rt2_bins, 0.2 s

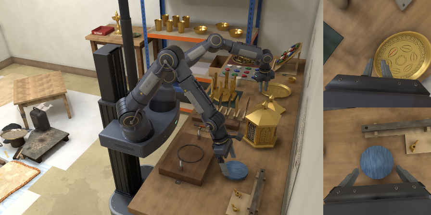R 537 -177 45, 34 0 -94, 1 -100 1, 110. L 557 552 33, 4 3 -100, 78 63 5, 24. Base. Camera 726 -1137 971, -39 74 -54, 90 43 -6

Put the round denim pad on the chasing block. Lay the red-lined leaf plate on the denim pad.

0 137 128 120 128 128 128 0 128 128 119 128 128 128 200 128 128 128
